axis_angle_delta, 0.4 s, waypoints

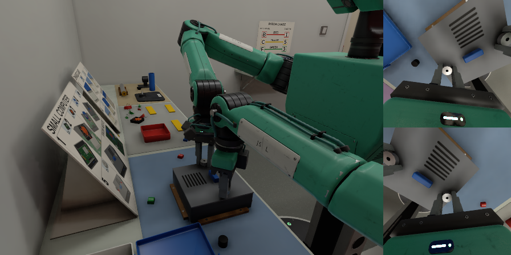R 495 -74 67, 0 0 -100, 74 -68 0, 23. L 497 62 67, 0 0 -100, -67 -74 0, 23. Base. Camera 735 456 430, -32 -86 -40, -94 34 1

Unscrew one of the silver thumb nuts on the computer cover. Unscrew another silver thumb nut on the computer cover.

right position: 0.0 0.0 -0.1; gripper: 4.9
left position: 0.0 0.0 0.0; rotation: 0.97 -0.24 0.00 0.5; gripper: 4.9
base: 0.0 0.0 0.0
